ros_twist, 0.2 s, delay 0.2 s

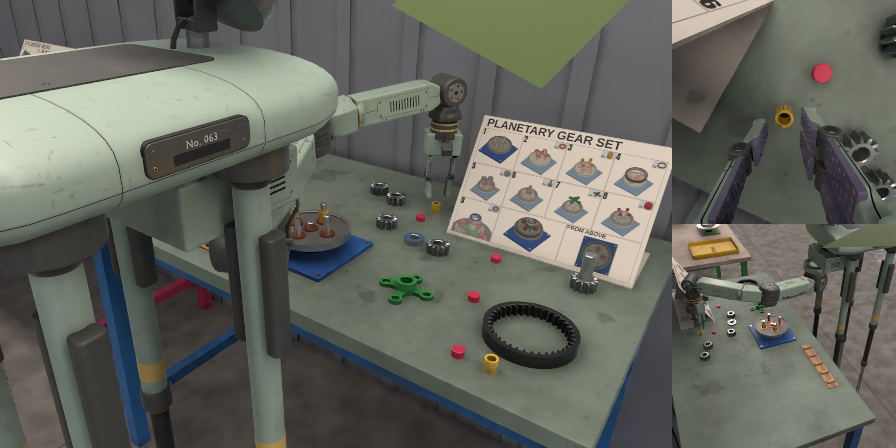R 873 0 65, 0 0 -100, -57 82 0, 33. Base. Camera -328 -575 600, 72 54 -44, 60 -80 1

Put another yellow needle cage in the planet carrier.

twist: {linear: {x: 0.000, y: -0.001, z: -0.060}, angular: {x: 0.00, y: 0.00, z: 0.00}}
gripper: {position: 0.033}
cmd_vel: {linear: {x: 0.000, y: 0.000}, angular: {z: 0.00}}
